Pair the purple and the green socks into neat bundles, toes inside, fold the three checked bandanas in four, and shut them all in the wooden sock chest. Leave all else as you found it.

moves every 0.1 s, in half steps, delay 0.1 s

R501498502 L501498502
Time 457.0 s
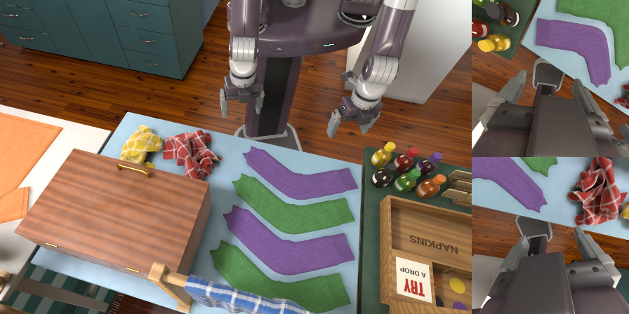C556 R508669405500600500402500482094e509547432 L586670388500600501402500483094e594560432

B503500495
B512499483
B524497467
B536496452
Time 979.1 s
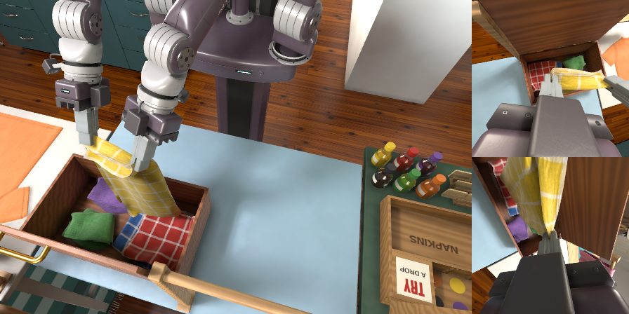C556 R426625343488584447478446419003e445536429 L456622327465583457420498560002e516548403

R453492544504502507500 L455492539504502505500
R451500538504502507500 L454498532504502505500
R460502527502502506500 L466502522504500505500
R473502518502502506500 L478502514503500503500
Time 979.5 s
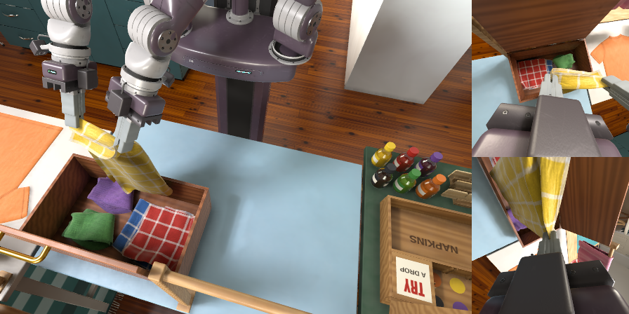C556 R417622351484584448480446419003e444534435 L446620335461583459421493561002e514548406

R487500509 L492500507
hold
R500496503
hold
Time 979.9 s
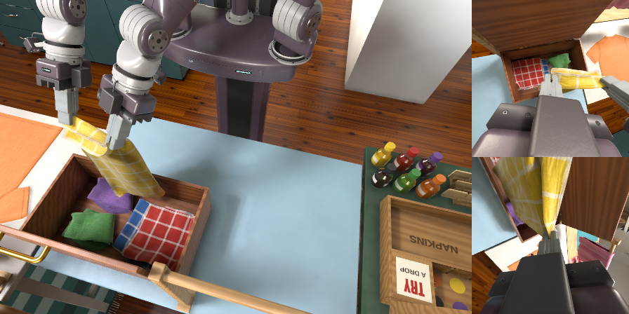C556 R413623353482584449481446418003e443533436 L443620336460583461422491561002e512548406

hold
hold
hold
hold
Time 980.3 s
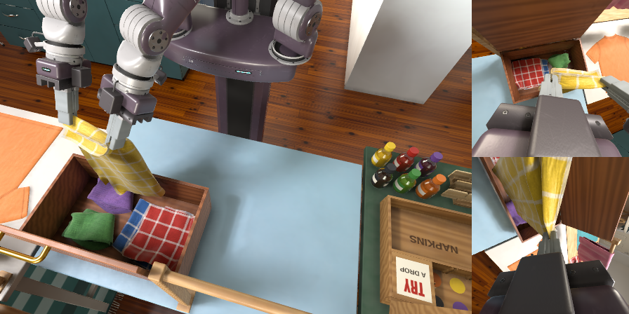C556 R413623353482584449481446418003e443533436 L443620336460583461422491562002e512548406

hold
hold
hold
hold
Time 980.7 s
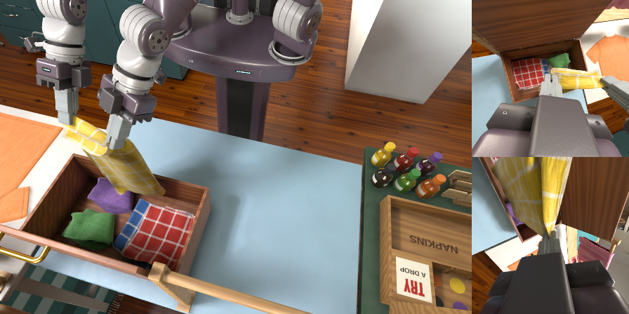C556 R413623353482584449481446418003e443533436 L443620336460583461422491562002e512548406

hold
hold
hold
hold
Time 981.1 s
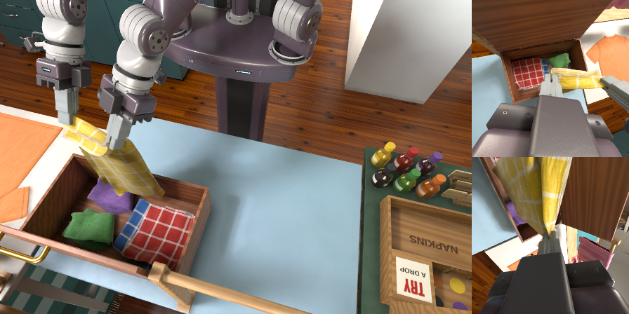C556 R413623353482584449481446418003e443533436 L443620336460583461422491562002e512548406

hold
hold
hold
hold
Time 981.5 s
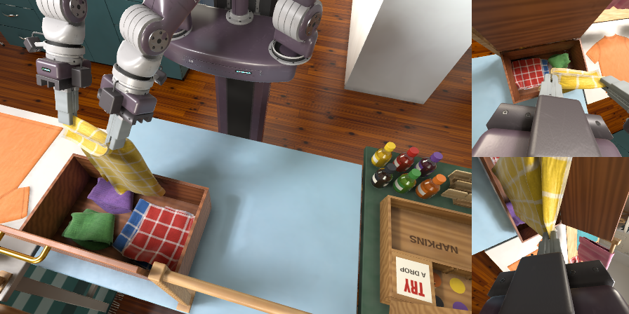C556 R413623353482584449481446418003e443533436 L443620336460583461422491562002e512548406

R498504501 L504506499
R500514500 L504514499
R499528496 L503528495500500497500
R496540490 L502540490502500496500
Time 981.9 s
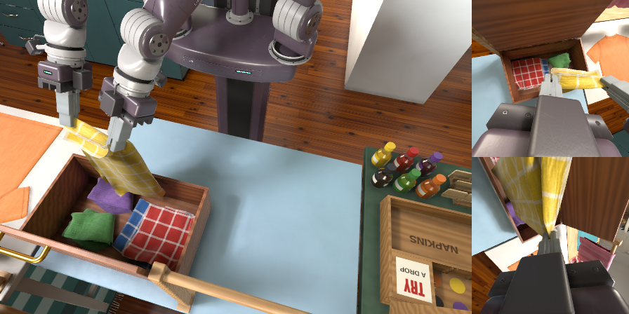C556 R413626352482584449481446418003e442534433 L443624336460583461422491562002e511550404

R494546484 L501546483502498496500
R494546478502502499500 L502546477
R495540470503500497500 L502542472500498497500
R497534463503500497500 L504536465499498496500
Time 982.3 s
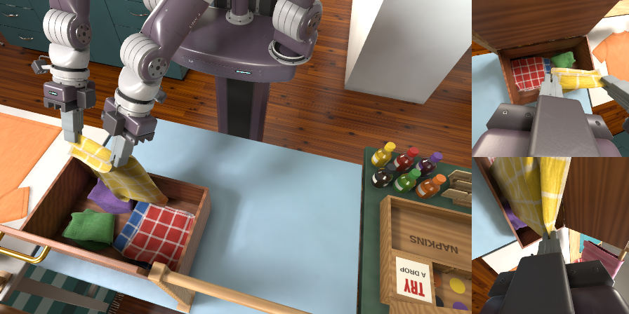C556 R412635348482585450480447418003e440538427 L442632332462584462421492561002e508554401

R503524458503500497500 L510526460
R510514454503500497500 L517516456496498495500
R520506453503500497500 L526506454
R529502454502498496500 L533502456495498497500
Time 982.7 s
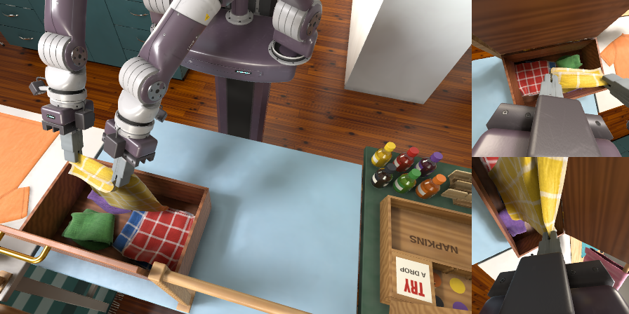C556 R414640337485587452479450416003e438545416 L444638322465585461421495560002e506560394

R532500454500498494500 L537502457495498494500
R532500454 L537502457495498494500
R527504452500500497500 L533504456496498495500
R523508451500500497500 L527508455496498495500
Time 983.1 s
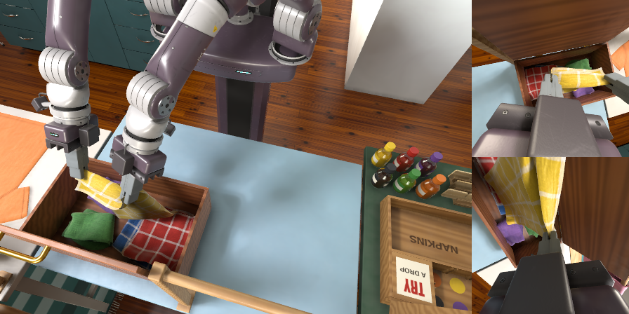C556 R421641327488587453478451415003e440549409 L451639313468585458420499560002e508562389

R518512450 L523514456495498497500
R511518451499500498500 L519520457493498498500
R507524454 L516526460494498500500
R507530457499500498500 L511530464494498500500
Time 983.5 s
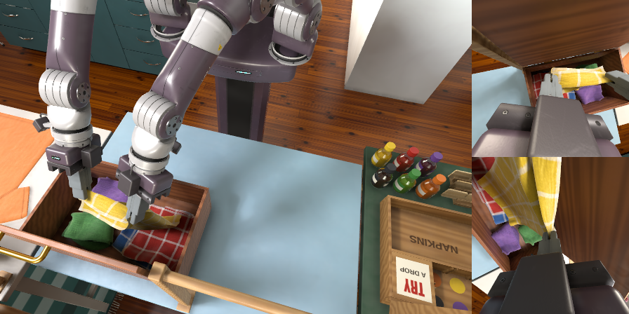C556 R423645318490588453477452415003e440554404 L454642305469584455419502559002e508566385

R504536465 L509536471
R501540470497500500500 L507542478
R499544477 L504548483497500500500
R498548483 L504550489
